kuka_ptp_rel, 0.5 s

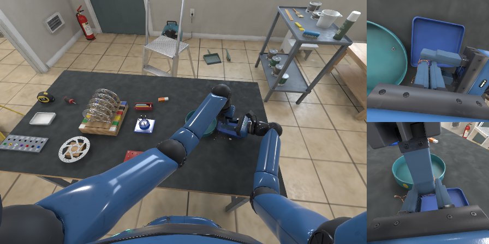R joints 21 17 76 68 -86 84, 607 -193 857, 42 83 -36, 91 -37 19, 31. L joints -35 47 52 10 -86 -169, 603 -193 872, 9 -28 -96, -41 -88 22, 7. Torso joints 624. Base. Camera 104 2 1541, 59 2 -81, 4 -100 0

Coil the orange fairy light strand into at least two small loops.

R: GRIP(29.6)
L: GRIP(8.8)
